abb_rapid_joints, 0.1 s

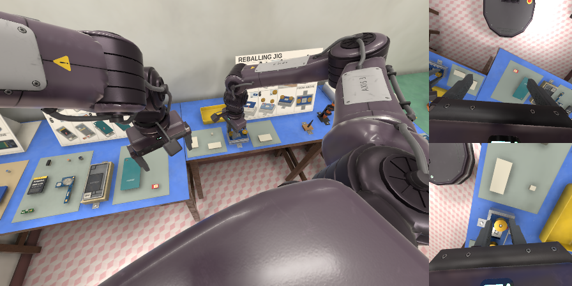R joints 94 57 -121 90 -63 2 -147, 480 -354 52, 0 0 -100, 100 1 0, 33. L joints 150 -5 -127 111 -29 42 -151, 372 -53 278, 0 0 -100, 0 100 0, 110. Torso joints 763. Camera 117 -40 663, 48 -29 -82, -52 -85 0
T_ROB_R: MoveAbsJ [94.2,56.9,-120.5,90.2,-63.1,1.9,-147.4], vmax, fine, tool0;
T_ROB_R: g_MoveTo 33.4;
T_ROB_L: MoveAbsJ [149.6,-4.9,-127.3,110.7,-29.0,42.4,-150.8], vmax, fine, tool0;
T_ROB_L: g_MoveTo 110.0;
Set_torso [763.2];

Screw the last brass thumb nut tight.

T_ROB_R: MoveAbsJ [93.8,57.0,-119.8,90.1,-63.4,1.8,-144.1], vmax, fine, tool0;
T_ROB_R: g_MoveTo 14.4;
